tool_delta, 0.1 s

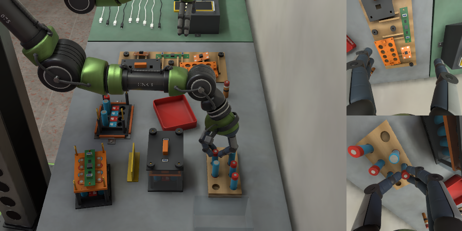R 117 929 839, -6 100 3, -90 -7 44, 8, tips 0 -13 144, 12 12 147, -12 12 146. L 50 830 1365, 0 100 0, 27 0 96, 126, tips 0 75 145, 12 -74 147, -12 -74 147. Base. Camera 1004, 0 69 73, 100 0 0

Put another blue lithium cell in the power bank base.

R500500498500500500492t500511495i500489496m500491497 L500500500 B500500500
